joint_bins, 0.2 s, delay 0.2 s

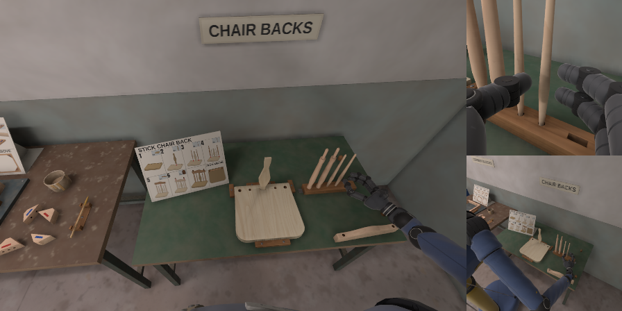R joints -10 56 -21 77 7 40 140, 702 -598 136, 86 50 -8, 50 -87 0, 28, tips 0 -26 176, 15 25 178, -15 25 178. Torso joints 905. Base. Camera 130 -13 998, 66 -2 -75, -3 -100 -1

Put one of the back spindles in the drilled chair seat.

134 125 125 125 125 127 126 40 128 128 129 128 127 128 128 128 128 128 128 128 128
